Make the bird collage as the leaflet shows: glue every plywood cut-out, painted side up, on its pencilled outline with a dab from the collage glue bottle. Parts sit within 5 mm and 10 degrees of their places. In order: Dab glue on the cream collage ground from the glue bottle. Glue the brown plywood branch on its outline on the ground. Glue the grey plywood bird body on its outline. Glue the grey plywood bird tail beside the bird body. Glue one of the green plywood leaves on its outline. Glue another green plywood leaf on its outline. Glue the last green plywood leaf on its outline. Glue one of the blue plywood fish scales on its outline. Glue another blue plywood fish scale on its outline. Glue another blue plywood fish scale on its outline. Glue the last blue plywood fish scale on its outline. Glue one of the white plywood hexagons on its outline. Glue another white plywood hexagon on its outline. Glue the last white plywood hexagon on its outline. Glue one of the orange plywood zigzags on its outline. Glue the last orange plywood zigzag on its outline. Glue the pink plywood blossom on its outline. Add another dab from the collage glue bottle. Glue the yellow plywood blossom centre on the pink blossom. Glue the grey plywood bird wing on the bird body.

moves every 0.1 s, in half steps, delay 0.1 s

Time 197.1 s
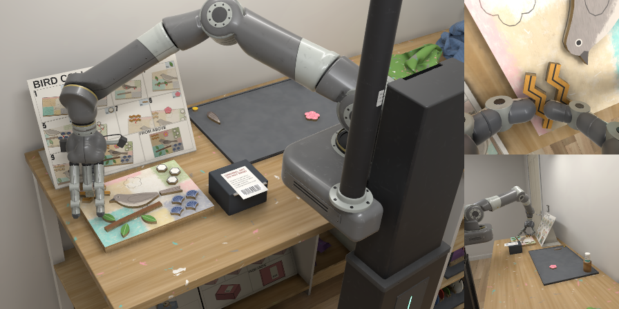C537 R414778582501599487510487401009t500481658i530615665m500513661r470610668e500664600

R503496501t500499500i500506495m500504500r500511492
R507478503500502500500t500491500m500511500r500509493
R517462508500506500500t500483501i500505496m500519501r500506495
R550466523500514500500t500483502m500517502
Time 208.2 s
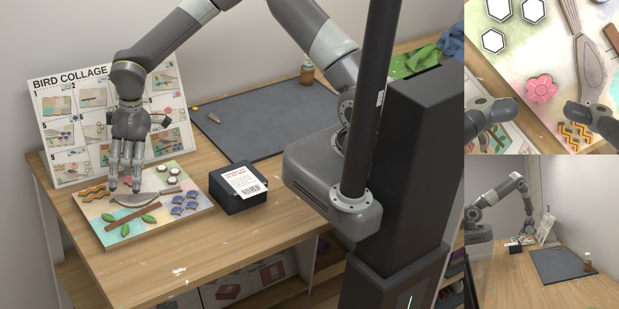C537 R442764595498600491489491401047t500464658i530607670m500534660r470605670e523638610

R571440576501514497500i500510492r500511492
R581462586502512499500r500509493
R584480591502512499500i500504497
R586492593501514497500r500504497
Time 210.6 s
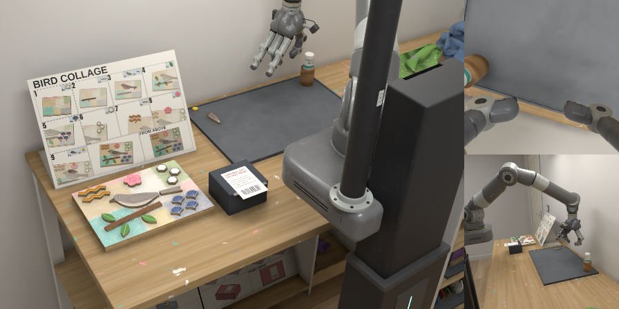C537 R553749715498600498432498426047t500464658i530625657m500534660r470625657e590639634

R568502573503510498500
R557500561503510498500
R543500546
R530500533502504499500
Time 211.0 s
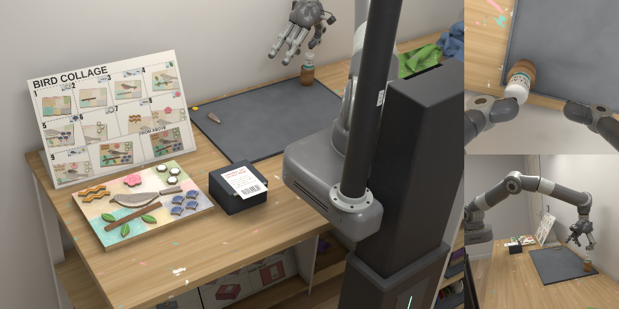C537 R568749732499600500426499432047t500464658i530625657m500534660r470625657e591650640

R515500517
R503500505
hold
hold
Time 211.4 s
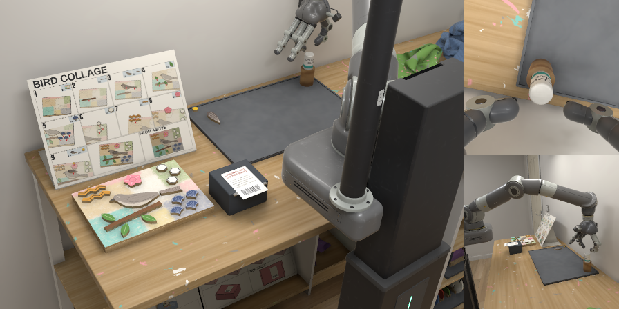C537 R572749736499600500425499434047t500464658i530625657m500534660r470625657e591655642

R500514500
R500530500
R500544500
R500548500
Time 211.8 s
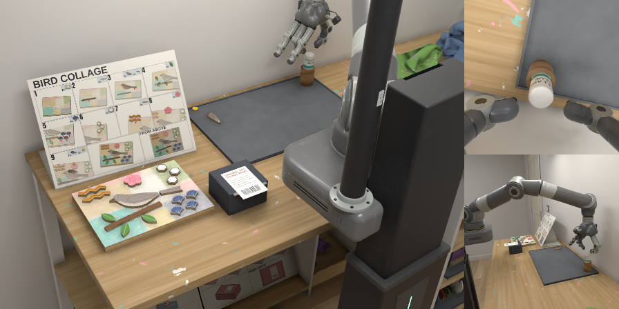C537 R572753736499600500425500434047t500464658i530625657m500534660r470625657e591657643

R500542500
R500532500
R500516500
hold
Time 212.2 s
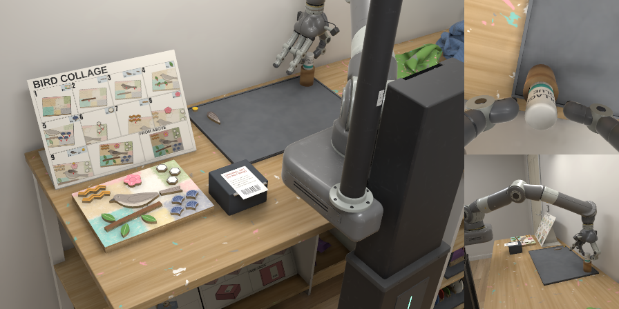C537 R572762736500600500425500434047t500464658i530625657m500534660r470625657e591661644

hold
Rt500503500m500496500
Rt500504500m500495500
R499500498499500498500m500495500
Rt500505500m500495500
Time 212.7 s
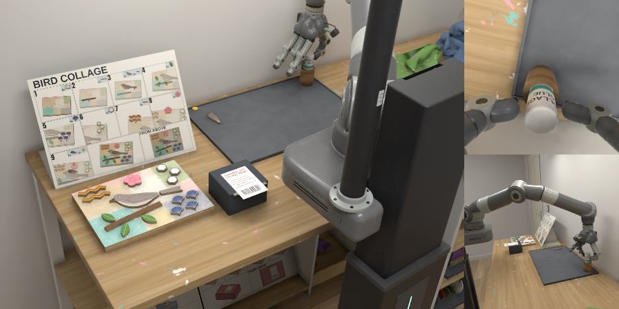C537 R572763736499600500425500434042t500465658i530625657m500531660r470625657e591661644

R498500501t500506500m500495500
Rm500495500
Rt500504500m500495500
Rt500503500m500495500
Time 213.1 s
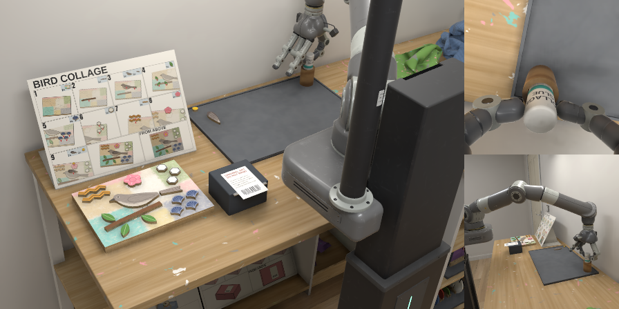C537 R572763736500600500425500434031t500471658i530625657m500525660r470625657e591662645

Rt500499499m500499499
Rt500501498i500498502m500496497r500498502
R500498500t500503498i500494505m500492496r500494505
R500484500t500505497i500491508m500491496r500491508
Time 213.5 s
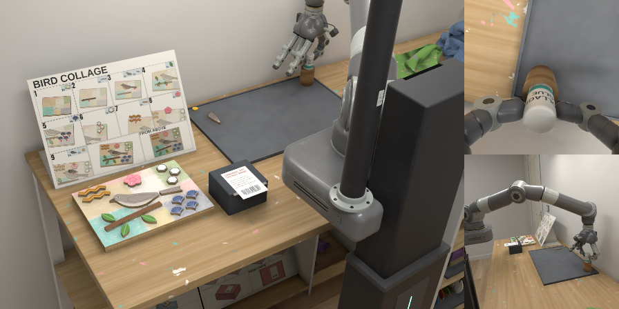C537 R572763736500600500425500434028t500471658i530624658m500523659r470624658e591662645

R500468500t500506498i500491507m500491497r500491507
R501452497t500507498i500492506r500492506
R498440497i500492506r500492506e507472489
R486436485i500492505m500491497r500492505
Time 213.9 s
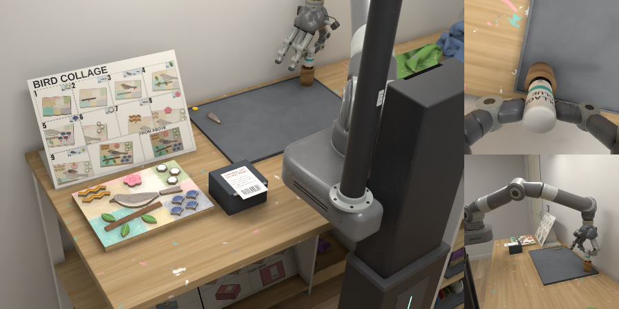C537 R572755736500600500425500434026t500472657i530614666m500522659r470614666e590658643

R472442466i500492505r500492505
R445464438
R425488417i500494504m500490496r500494503
R417498408i500494503r500494503
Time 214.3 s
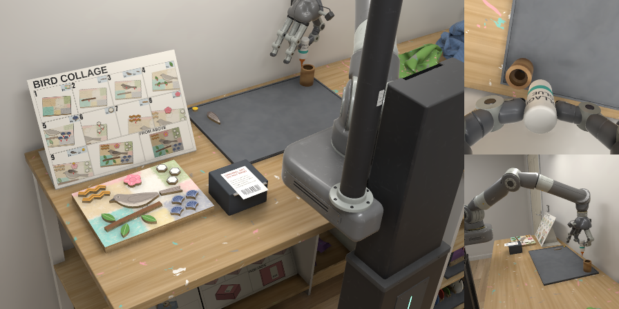C537 R563745726500600500425501434026t500473658i530605671m500522660r470605671e591645638

R418498405
R417498403i500498501r500495503
R415498404i500497501r500495502
R415500404
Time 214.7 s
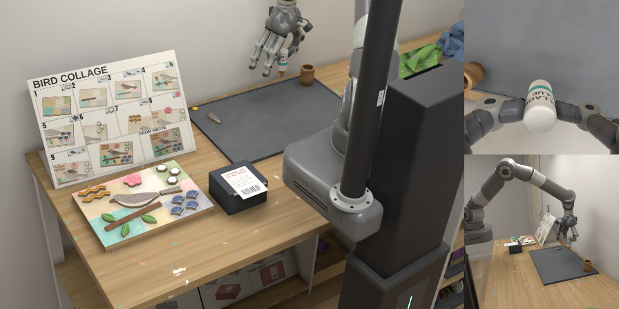C537 R544745704501600501425501434026t500473658i530600674m500522660r470599675e587631629

R415500404498500501500e475466471
R416500406i500497501r500498500
R416500406
R414498407
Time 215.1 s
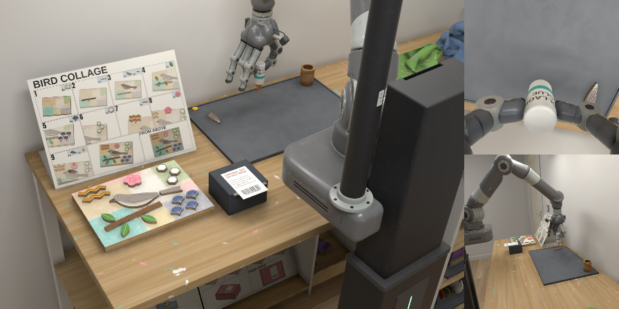C537 R525745683500600501425501434026t500473658i530596676m500522660r470594676e580622621

R413498405
R414500407
R416500409
R413500408
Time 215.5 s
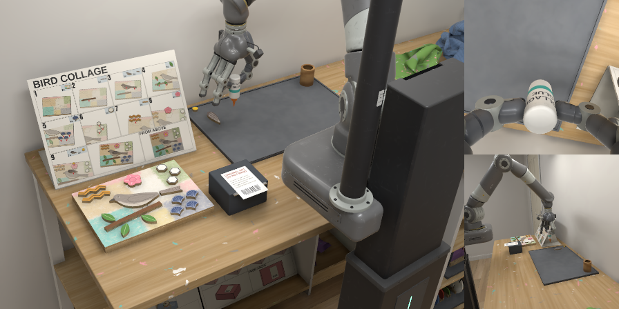C537 R506745662500600500425501434026t500473658i530595676m500522660r470594676e571617615

R413498408
R413500408e453500484
R413500408e452504487
R413500408
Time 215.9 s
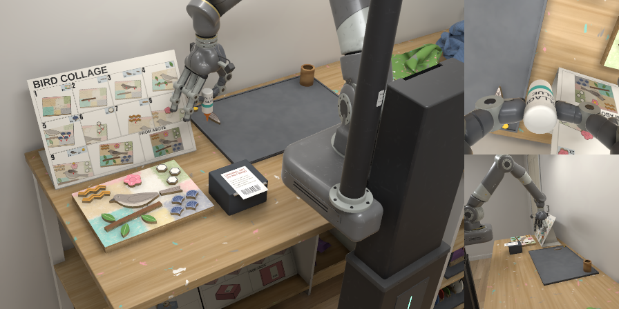C537 R486745641500600500425501434026t500473658i530595676m500522660r470594676e559615611

R413498408
R411498409
R411500409
R412500411
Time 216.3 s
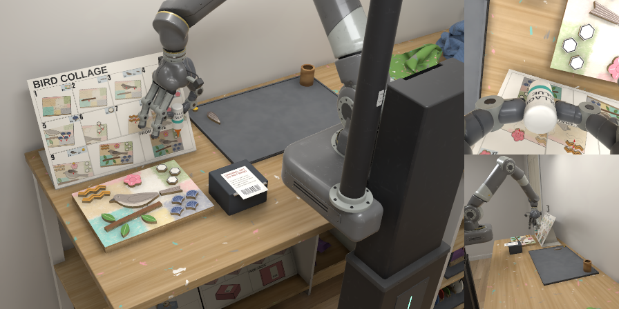C537 R466745620501600500425501434026t500473658i530595676m500522660r470594676e546617606

R412500411
R418504417
R427512423
R444526440
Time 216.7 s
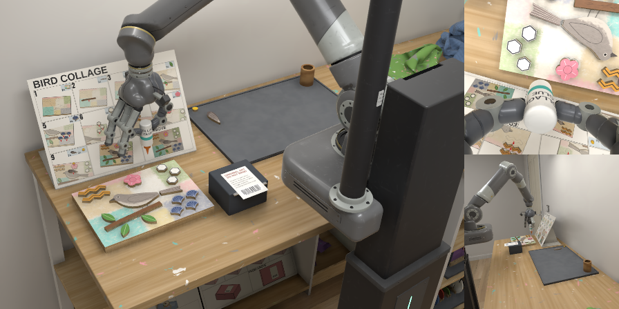C537 R447746601501600500425501434026t500473658i530595676m500522660r470594676e531622601

R461540460
R478544480e473530505
R492536491e485522509
R499520498
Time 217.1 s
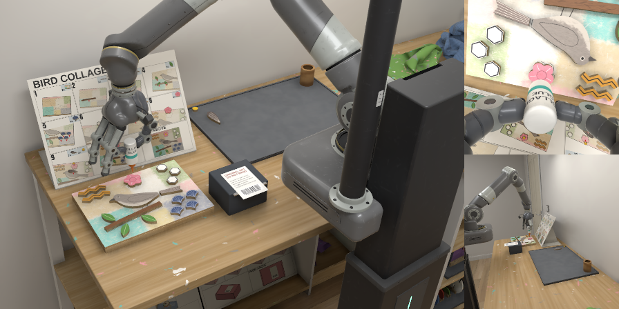C537 R440754593501600500425501434026t500473658i530595676m500522660r470594676e521629599

hold
hold
hold
R502512499
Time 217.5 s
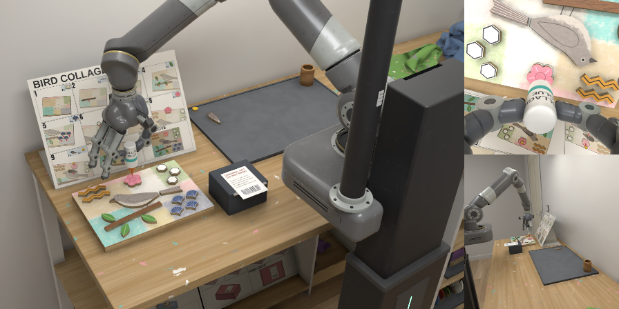C537 R440756593500600500425500434026t500473658i530595676m500522660r470594676e520630599

R502524499
R500518500
hold
R500490500
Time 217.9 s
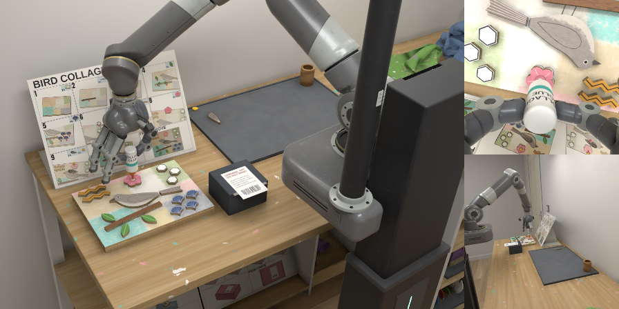C537 R440760593500600500425500434026t500473658i530595676m500522660r470594676e519632600

R503482493
R515486467
R528496436
R534500422
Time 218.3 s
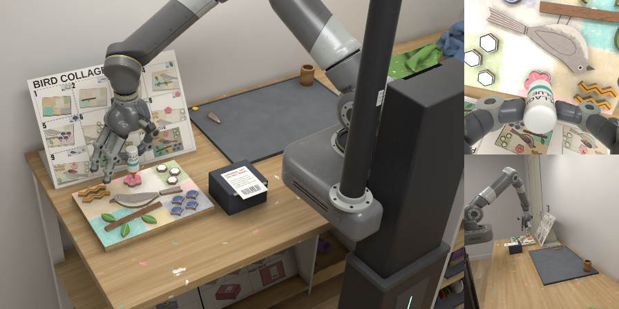C537 R442757588500600500425500434026t500473658i530595676m500522660r470594676e520630598

R531500429
R519508458
R507514489
R500510500
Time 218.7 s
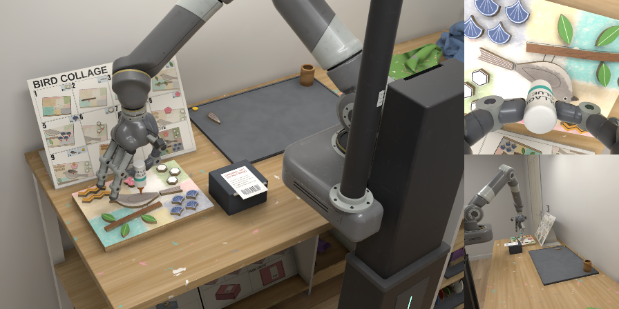C537 R447758576500600500425500434026t500473658i530595676m500522660r470594676e521625592

hold
R502486499
R500474500
R499480503
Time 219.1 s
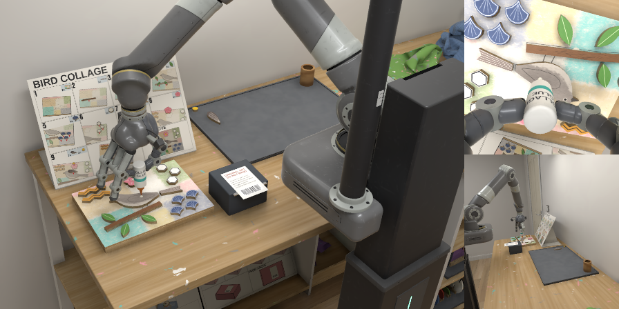C537 R447757576500600500425500434026t500473658i530595676m500522660r470594676e521625593

R501494502
hold
R500500500
R500494500
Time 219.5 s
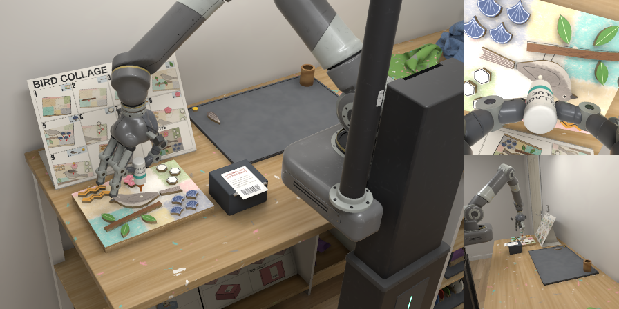C537 R447756576500600500425500434026t500473658i530595676m500522660r470594676e522624592

R503474505
R509450511
R522438524
R536442543
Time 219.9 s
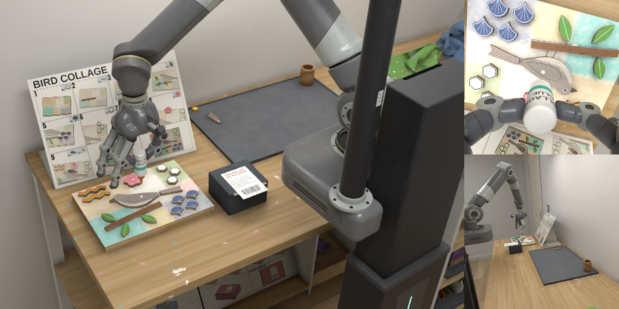C537 R449748577500600500425500434026t500473658i530595676m500522660r470594676e525621592

R551458567
R564474585e566472523
R573486591e565478526
R575496595
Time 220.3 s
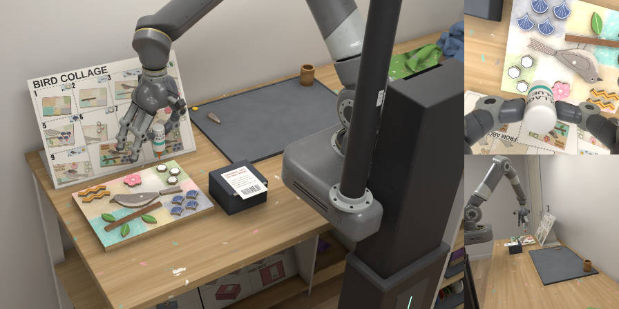C537 R461740593499600500425500434026t500473658i530595676m500522660r470594676e539613594

R574500598
R576500597
R576500597
R576500597
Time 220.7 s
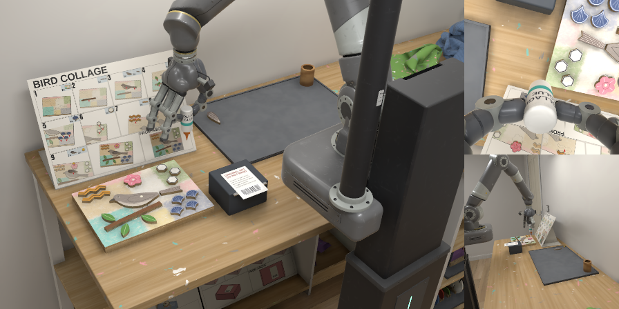C537 R478740615500600500425500434026t500473658i530595676m500522660r470594676e553609599

R576498597
R576500597
R576500597
R574500598
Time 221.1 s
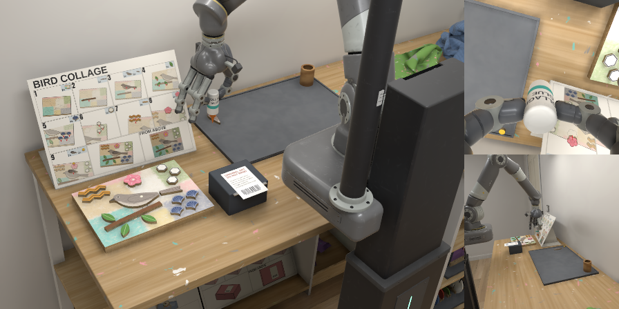C537 R495740637500600500425500434026t500473658i530595676m500522660r470594676e563609603

R574500598t500505499m500489495
R576500597e543514528
R576498597e542518530
R576498597
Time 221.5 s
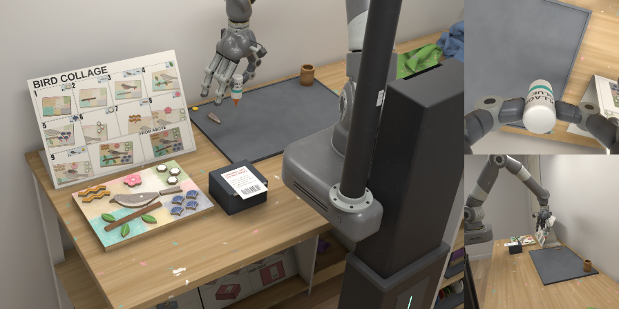C537 R512740659500600500425500434026t500472658i530595676m500522660r470594676e573611608

R575500595
R574500598
R576500597
R576500597
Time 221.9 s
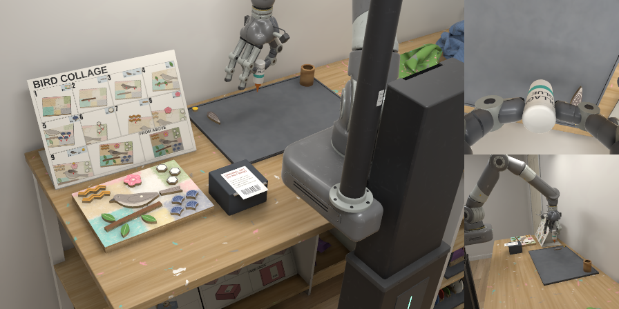C537 R529739681500600499425500434026t500472658i530595676m500522660r470594676e581616615

R573500596
R574500598
R576500597
R575500595
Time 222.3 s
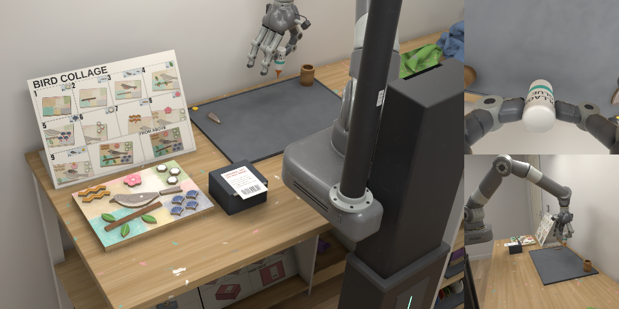C537 R546739703500600499425499434026t500472658i530595676m500522660r470594676e587625624

R574500593
R570500591
R563502583e511562538
R556504571
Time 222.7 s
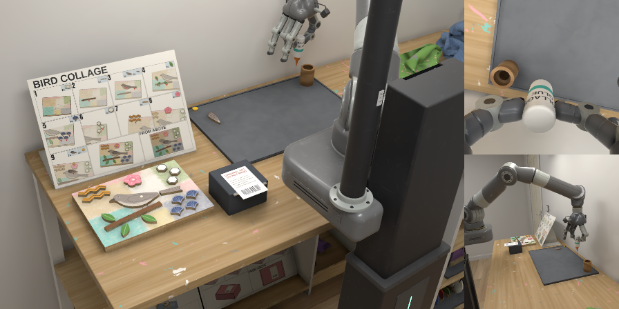C537 R562739723500600499425499434026t500472658i530595676m500521660r470594676e590637633

R545510557
R533518543
R520524528
R509526515
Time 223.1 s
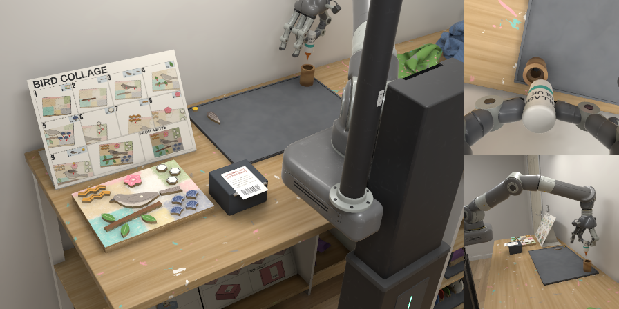C537 R571743735500600499425499434026t500472658i530595676m500521660r470594676e591650640

R503516505
hold
hold
hold
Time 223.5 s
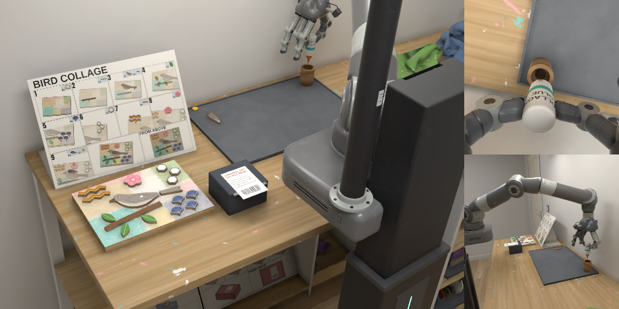C537 R572746736500600500425500434026t500472658i530595676m500521660r470594676e590654642

hold
R500514500
R503528501
R503540501
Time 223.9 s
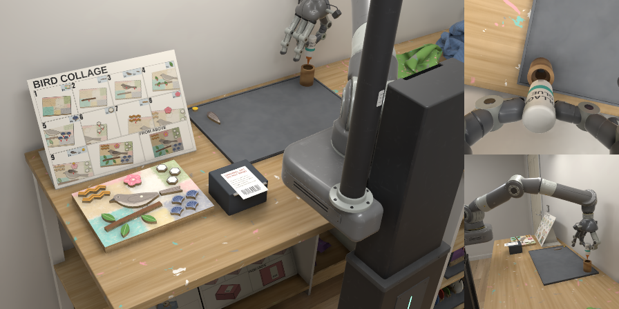C537 R572748736500600500425500434026t500472658i530595676m500521660r470594676e591654642

R500542500
R499538498
R498526501
R500514500
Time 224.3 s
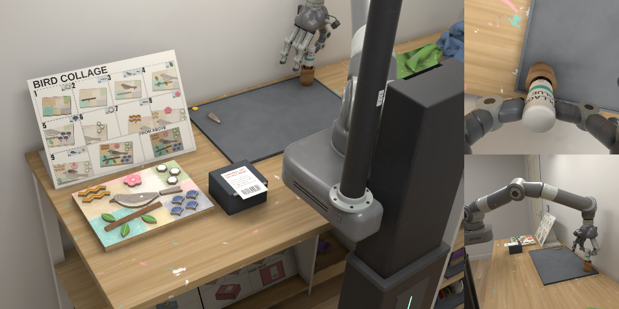C537 R572756736500600500425500434026t500472658i530595676m500521660r470594676e591658643

hold
Rt500506497m500491496
hold
hold
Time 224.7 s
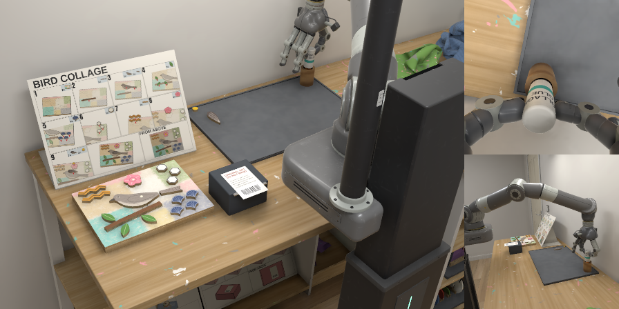C537 R572757736500600500425500434026t500472658i530595676m500522660r470594676e591659644

hold
R498500501
R498506501
R500510500
R500514500
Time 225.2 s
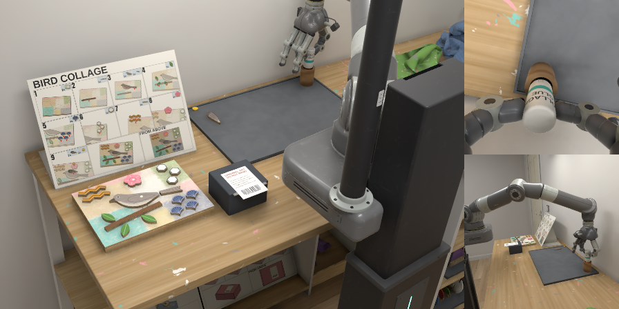C537 R572758736500600500425500434026t500472658i530595676m500522660r470594676e591660644

R500516500
R499516498
R499512498
R500506500
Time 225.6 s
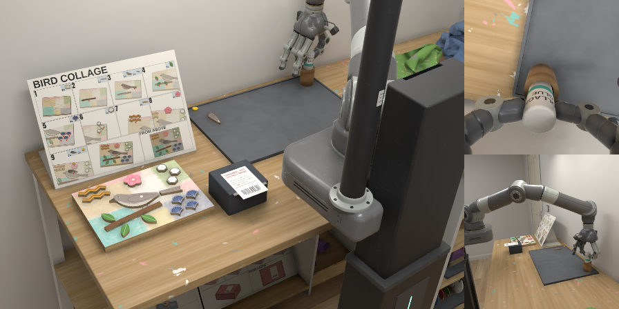C537 R572762736500600500425500434026t500472658i530595676m500522660r470594676e591661644

hold
hold
hold
Rt500503499m500495498
Rt500499500m500499500
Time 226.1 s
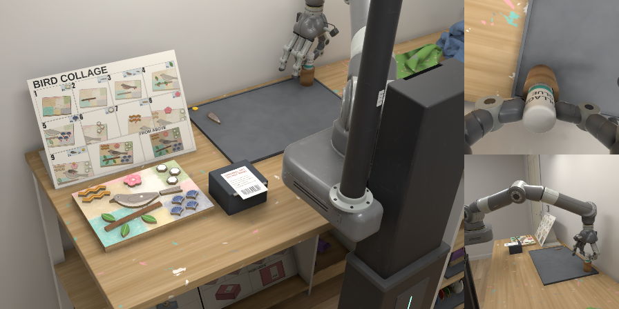C537 R572762736500600500425500434026t500472658i530595676m500522660r470594676e591662645

Rt500498500m500501500
Rt500497500m500502500
Rt500496500m500504499
Rt500492499i500508496m500510499r500509496
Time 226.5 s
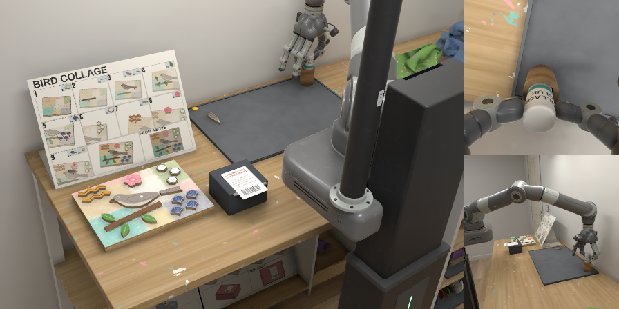C537 R572762736500600500425500434031t500470658i530595676m500524660r470594676e591662645

Rt500495500i500519490m500509500r500519490
Rt500497500i500520488m500506500r500518490
Ri500517489r500519488
Ri500512491r500514490
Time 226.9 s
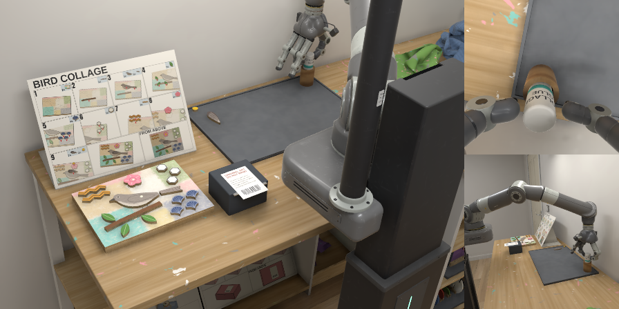C537 R572762736500600500425500434044t500465658i530612667m500532660r470611667e591662645

Rt500501500i500509492
Ri500506495r500506495
hold
Ri500505496
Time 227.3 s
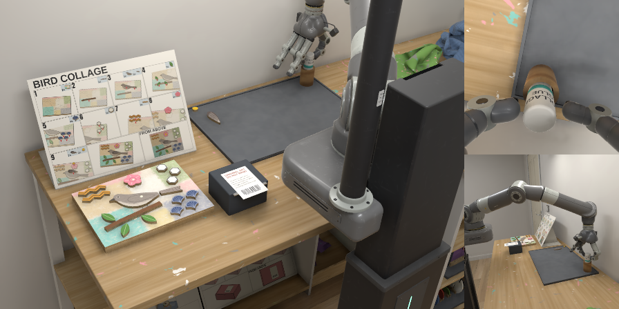C537 R572762736500600500425500434044t500465658i530621660m500532660r470623658e591662645

Ri500502498
Ri500501499
hold
R500488500t500506500m500495500
R500466500
R488452491501500502500t500506500
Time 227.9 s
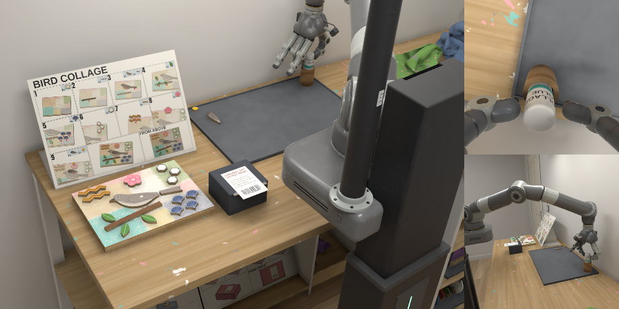C537 R572761737500600500425500434042t500466658i530623659m500532660r470624657e591661644

R464452480502498503500t500504500m500495500
R435464467502494503500t500503500m500495500
R405484453501492506500t500499500m500499500e493454481
R389496446502492508500t500501499i500500499m500496499r500498502
